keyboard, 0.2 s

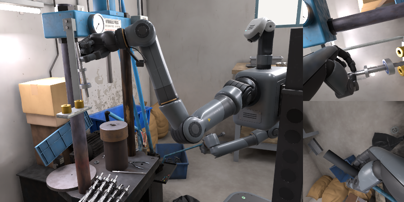R 323 655 1467, -18 0 98, 20 98 4, 17, tips 17 30 124, 25 63 125, 6 64 125, -14 64 121. L -231 49 764, -75 40 -52, 62 19 -76, 0, tips 17 -35 108, 25 -55 109, 6 -46 63, -14 -43 57. Base. Camera 1168, -1 24 97, 100 4 0

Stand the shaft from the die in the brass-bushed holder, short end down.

R> x1 L> a27 r5 s20 e1 j1
